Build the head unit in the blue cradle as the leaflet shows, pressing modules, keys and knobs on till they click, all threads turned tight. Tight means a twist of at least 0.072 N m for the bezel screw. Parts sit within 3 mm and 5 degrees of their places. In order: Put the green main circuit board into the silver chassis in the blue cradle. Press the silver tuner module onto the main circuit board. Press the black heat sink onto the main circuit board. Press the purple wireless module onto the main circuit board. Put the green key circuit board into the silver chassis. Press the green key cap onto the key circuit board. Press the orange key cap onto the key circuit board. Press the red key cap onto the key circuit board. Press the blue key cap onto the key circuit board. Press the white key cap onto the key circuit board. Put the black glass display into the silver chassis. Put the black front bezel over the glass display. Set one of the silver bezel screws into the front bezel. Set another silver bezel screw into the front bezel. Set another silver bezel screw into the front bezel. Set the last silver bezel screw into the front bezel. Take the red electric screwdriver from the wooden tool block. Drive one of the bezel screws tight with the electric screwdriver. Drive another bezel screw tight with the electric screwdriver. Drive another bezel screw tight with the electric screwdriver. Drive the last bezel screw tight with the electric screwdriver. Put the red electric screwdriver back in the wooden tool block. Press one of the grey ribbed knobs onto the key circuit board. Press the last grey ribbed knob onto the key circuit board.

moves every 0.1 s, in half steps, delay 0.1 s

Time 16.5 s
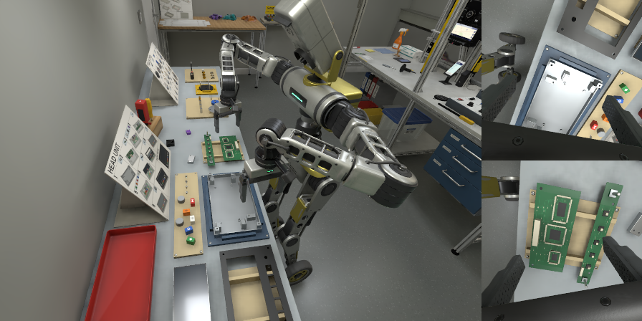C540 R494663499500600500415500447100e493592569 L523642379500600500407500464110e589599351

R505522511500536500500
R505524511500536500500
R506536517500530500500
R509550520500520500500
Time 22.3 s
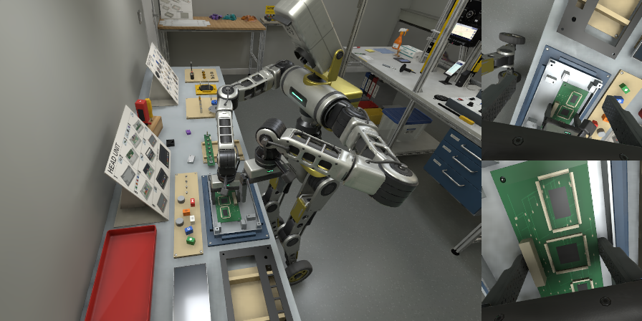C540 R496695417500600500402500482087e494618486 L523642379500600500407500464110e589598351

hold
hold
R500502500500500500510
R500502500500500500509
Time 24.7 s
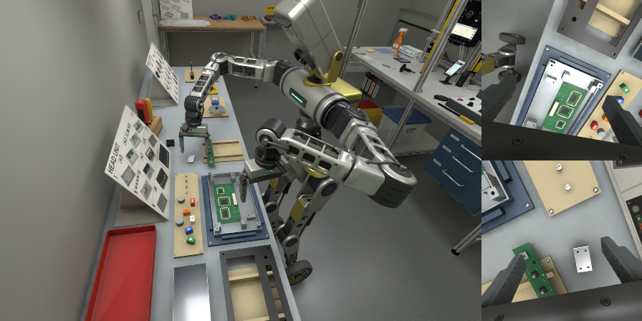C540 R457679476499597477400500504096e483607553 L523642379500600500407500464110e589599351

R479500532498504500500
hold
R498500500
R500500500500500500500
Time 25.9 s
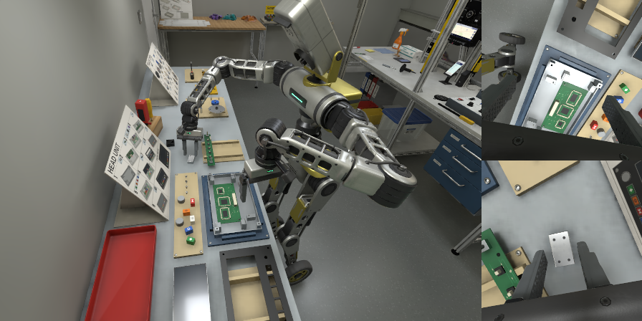C540 R452694483499597475400500506040e485616556 L523642379500600500407500464110e589599351

hold
R500502500
hold
hold
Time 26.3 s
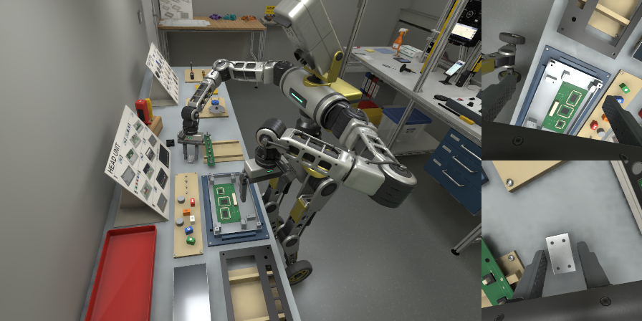C540 R451697483498597475400500506040e485616555 L523642379500600500407500464110e589599351

hold
R500500502500500500460
hold
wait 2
R501488498
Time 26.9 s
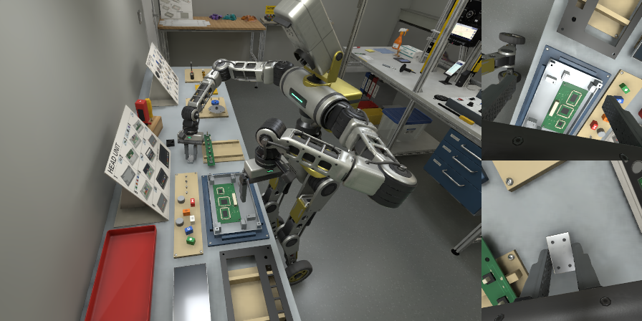C540 R452697484498597475400500506027e485616556 L523642379500600500407500464110e589599351

R502468493
R509450479
R522444457
R535450435500498500500e487476466
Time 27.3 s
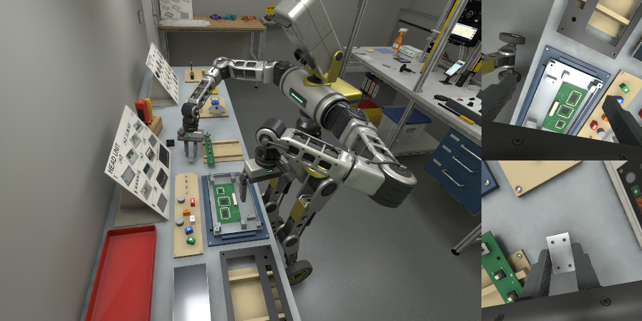C540 R452691482498597475400500506027e484614556 L523642379500600500407500464110e589599351

R540460424500494500500e484478453 Le500496500
R545470416500492498500e484486444
R548478413500490498500e484492436
R547482409498490500500
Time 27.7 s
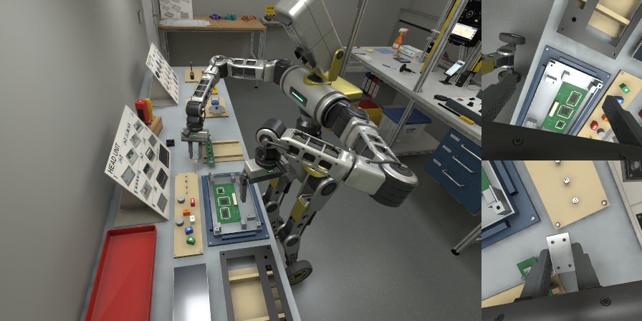C540 R461682466500597475400500502027e481610546 L523642379500600500407500464110e589598351

R549486411500490500500
R549484409500490500500
R550488407498492500500
R550490407498492500500
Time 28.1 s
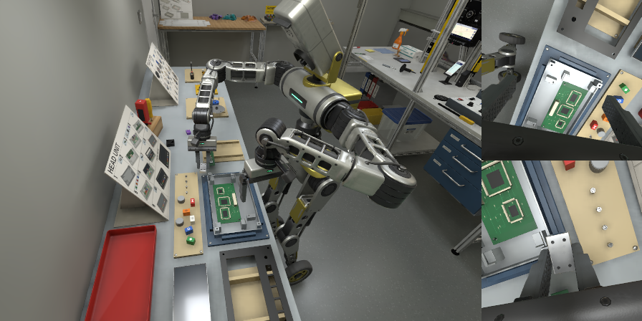C540 R473678443502597475400500494027e479609524 L523642379500600500407500464110e589599351

R549492409500492500500
R549494409500490500500
R549498409498488500500
R548506413498490500500
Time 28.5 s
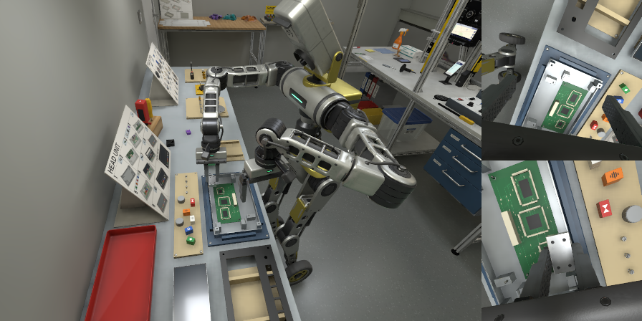C540 R484677422504597475401500487027e483610505 L523642379500600500407500464110e589599351

R545512418498494500500
R538522430
R529536445500498500500
R520544464
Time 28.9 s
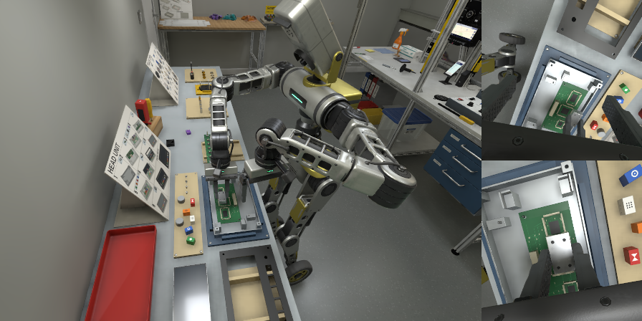C540 R493679407505597474402500483027e489613492 L523642379500600500407500464110e589599351

R508542483
R501530496
R500514500
hold
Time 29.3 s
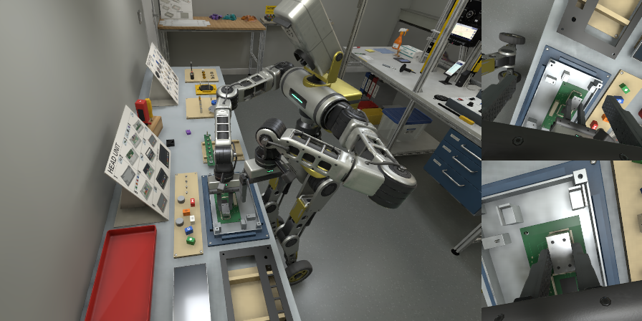C540 R496688402505597475402500482027e493618486 L523642379500600500407500464110e589599351

hold
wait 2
R498508500
R499518502
R500520502
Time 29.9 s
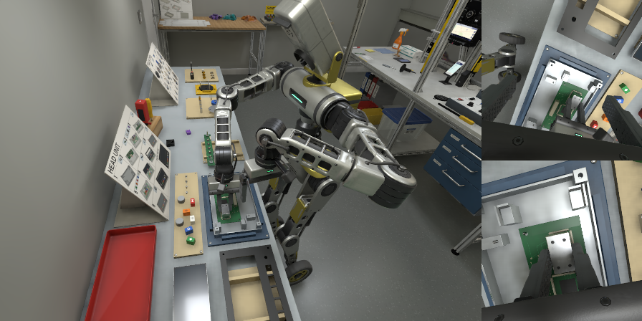C540 R495689402505597475402500482027e493619486 L523642379500600500407500464110e589599351

R500516500
R500510500
hold
hold
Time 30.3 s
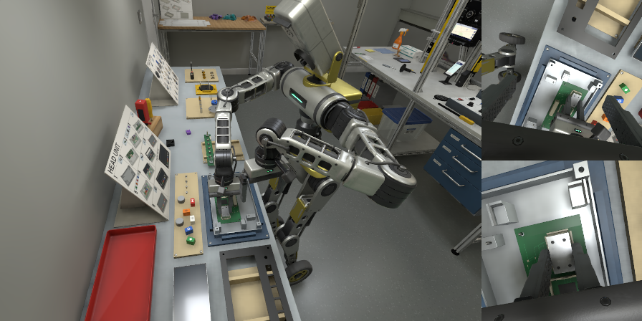C540 R495692402505597474402500482027e494621486 L523642379500600500407500464110e589599351

R500512500
R500518498
R500524498
R500528498
hold
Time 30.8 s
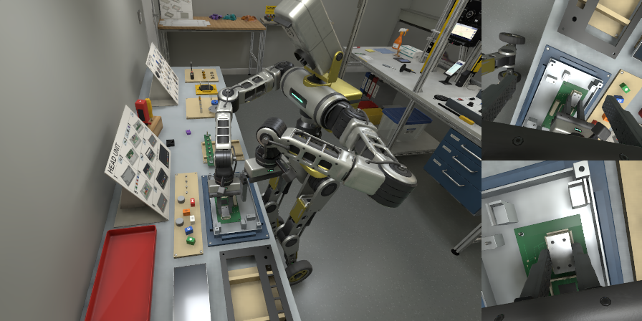C540 R496692402505596474402500482027e494621486 L524642380500600499407499464110e589599351

R500524498
R500512500
R498502500
R499500502
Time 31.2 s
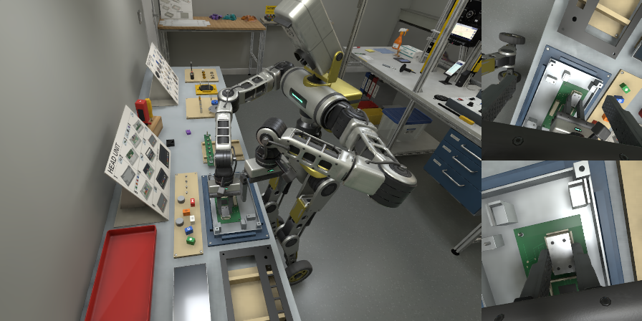C540 R496693402505596474402500482027e494621486 L523642380500600500407500464110e589599351

hold
hold
hold
R500506500
R500514498
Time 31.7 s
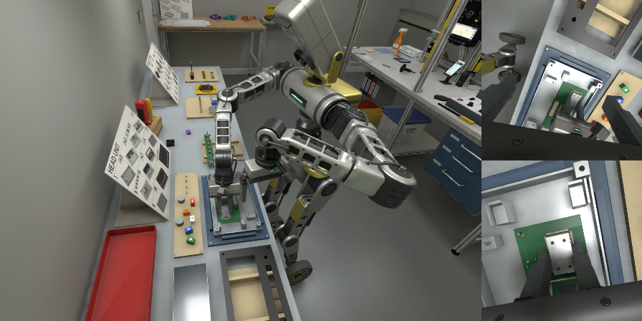C540 R496693402505596474402500482027e494621486 L523642379500600500407500464110e589599351

R500520498
R500526498
R500534498
R499538496
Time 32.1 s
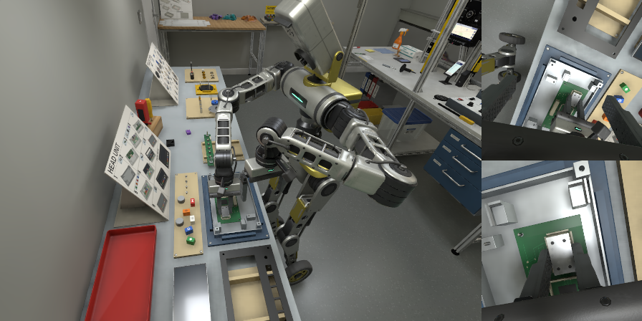C540 R496693402505596474402500482027e494621486 L524642380500600499407499464110e589599351

R499538496
hold
R500530498
R500520500
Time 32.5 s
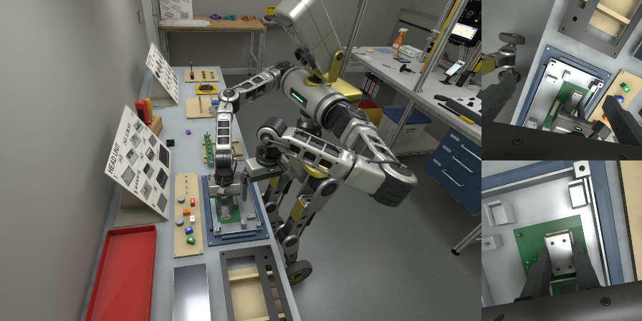C540 R496693402505596474402500482027e495622485 L524642380500600499407499464110e589599351

R498512500
R498504500
hold
hold
hold
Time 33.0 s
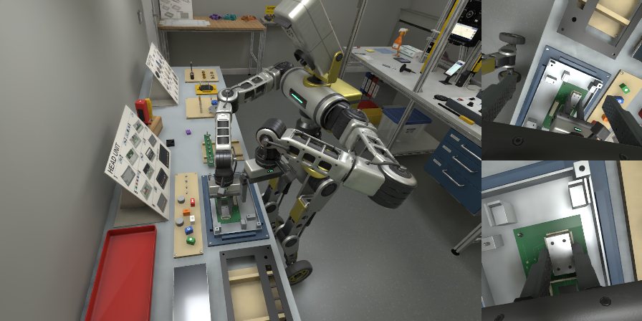C540 R496693402505596474402500482027e494621486 L523642379500600500407500464110e589599351

hold
R499504502500500500513
hold
hold
R501500498
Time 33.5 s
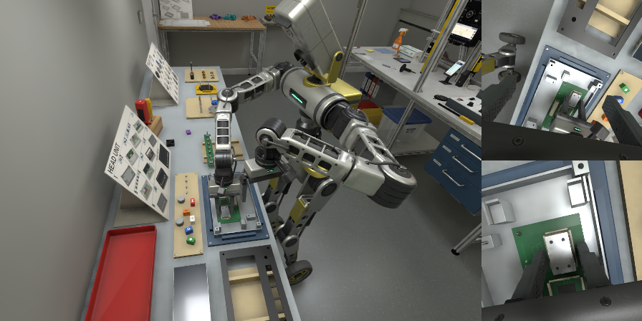C540 R495693402505596474402500482040e494621486 L523642379500600500407500464110e589599351

R501498498502500500500
R502494500509500502500
R500490500516500504500
R500486500524500504500
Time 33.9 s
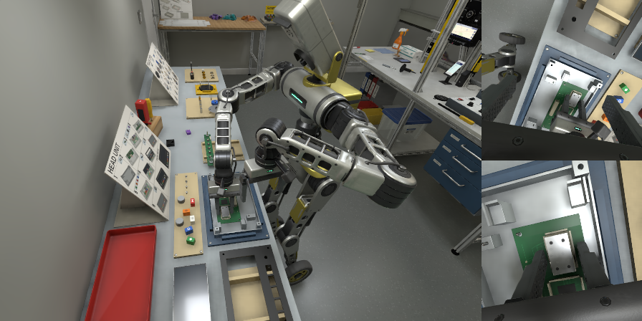C540 R495693402504597477402500482040e495621485 L523642379500600500407500464110e589599351

R501480498528500505500
R503480495524498506500e549518457
R500488500517500504500e541542473
R498498507511502501500e522528490
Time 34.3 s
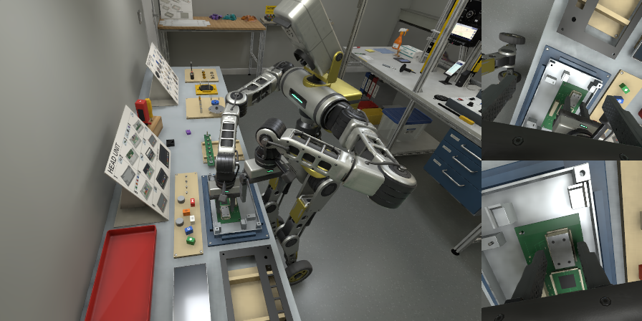C540 R496689401500600495402499481040e504621475 L523642379500600500407500464110e589599351

hold
hold
R500502500
hold
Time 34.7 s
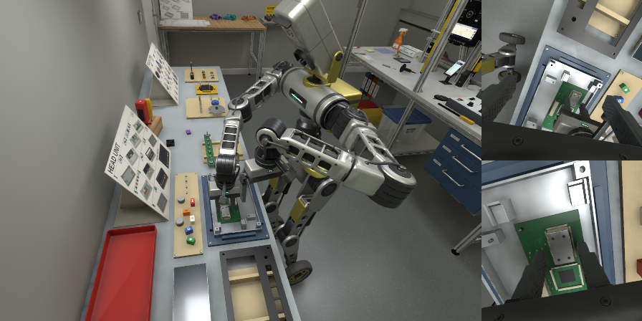C540 R495689402500600500402500482040e506624473 L523642379500600500407500464110e589599351

hold
R500498498493500498460
R500498498485500498500
R500500500481500497500
R500500500483500496500
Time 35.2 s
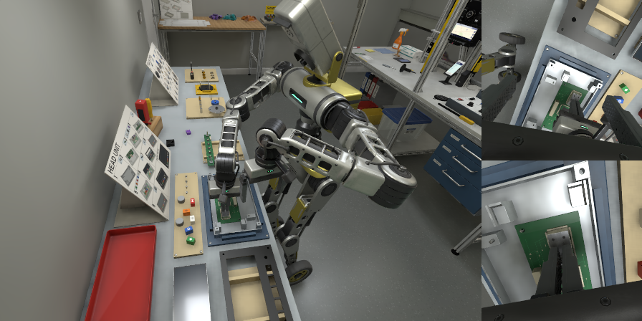C540 R495688402501600494402500482000e503625477 L523642379500600500407500464110e589599351

R500508500
R501518498498500499500
R501520498
R500520500
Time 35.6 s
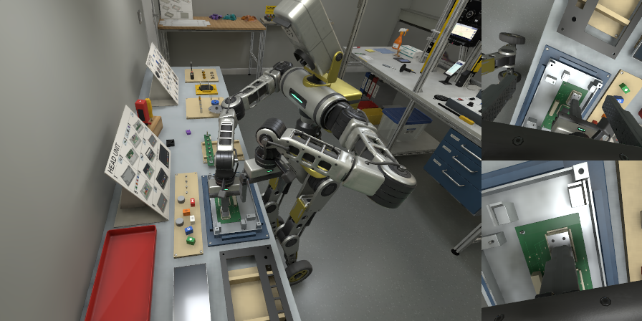C540 R495690402502599486402500482000e500627481 L523642379500600500407500464110e589599351

R500526500
R500532500
R500534500
R500532500
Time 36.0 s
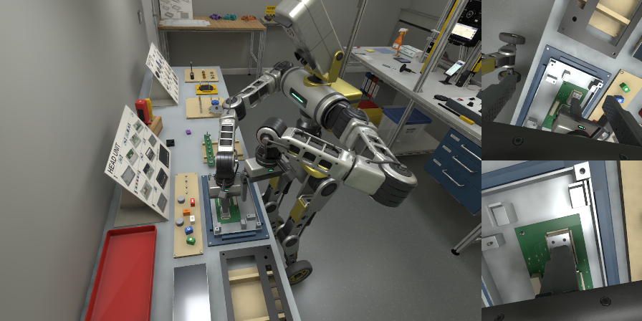C540 R496690402502599486402499482000e500628481 L524642380500600499407499464110e589599351

R498520500
R499508502
R499504502
hold
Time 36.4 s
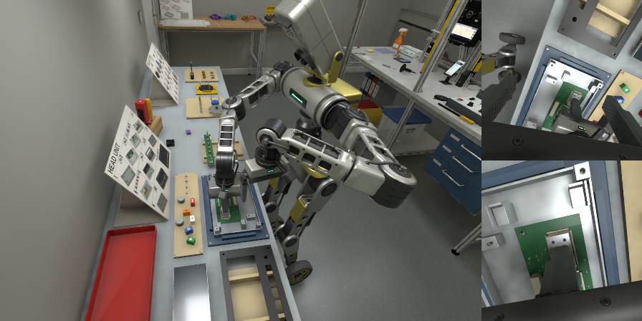C540 R496690402502599486402500482000e500628481 L523642379500600500407500464110e589599351

hold
hold
R497482503500500500540
R494460510500500500540
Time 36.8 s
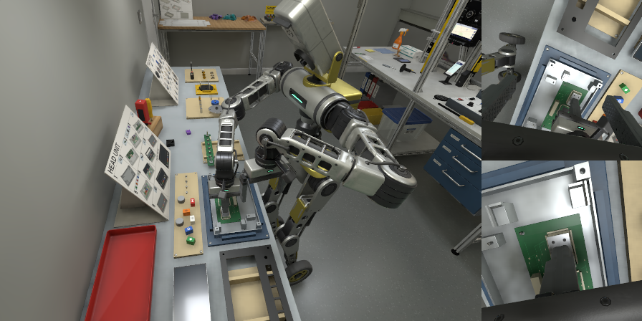C540 R496690402503599486402500482000e500628481 L523642379500600500407500464110e589599351

R480446528500500500539
R467448550
R455460567e454492563
R448474577502500500500
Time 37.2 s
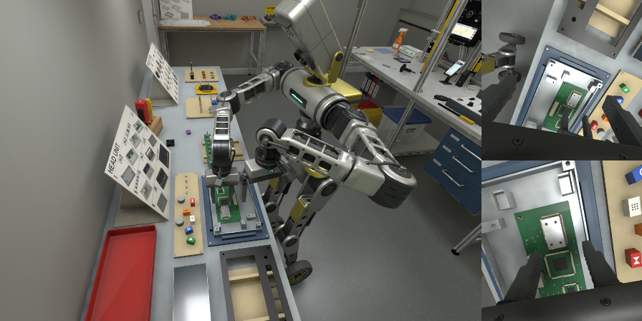C540 R490679410502599486402500482052e490623492 L523642379500600500407500464110e589599351

R445484582504498501500
R443490585506498500500
R444496587
R442498587504498501500
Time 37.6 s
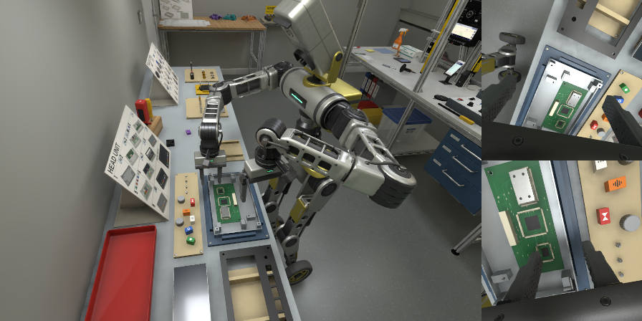C540 R479676426502599488402500481052e484622504 L523642379500600500407500464110e589599351

R442500587504498501500
R440500588504500501500
R440500590504500501500
R440500590504498499500
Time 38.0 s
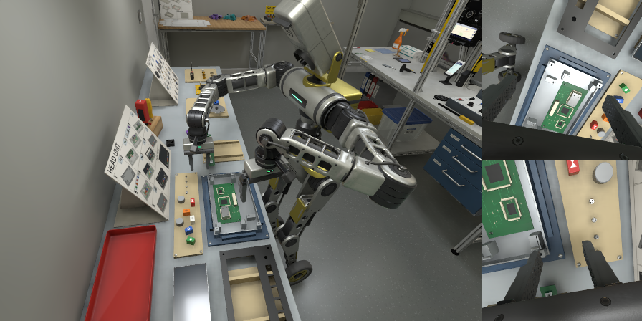C540 R465676448501600491402499481052e480621525 L523642379500600500407500464110e589599351

R440500588504498499500
R440500588504500501500
R440500590504500501500
R440502590504500501500
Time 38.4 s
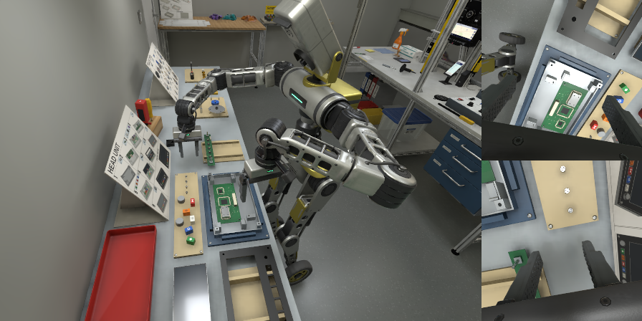C540 R453675465501600493402500480052e480620536 L523642379500600500407500464110e589599351

R442502587504498501500
R442500587
R442502587504500501500
R442506587504500501500
